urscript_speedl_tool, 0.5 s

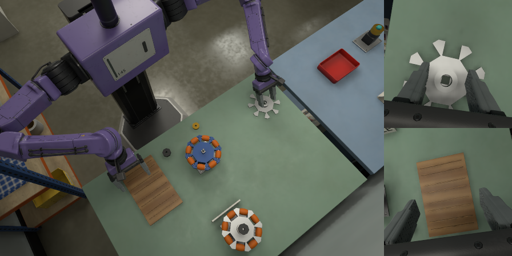R -235 943 179, 25 89 -37, -83 0 -56, 94. L 307 1084 558, 26 87 -42, -85 0 -53, 57. Base. Camera 1133, -3 93 37, 100 3 0

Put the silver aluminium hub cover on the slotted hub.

speedl(in_tool([0.000, 0.000, 0.000, 0.00, 0.00, 0.00]), a=5) # right
rq_move(1) # right
speedl(in_tool([-0.013, 0.001, 0.024, 0.00, 0.00, 0.00]), a=5) # left
rq_move(100) # left
set_base([0.000, 0.000, 0.000])
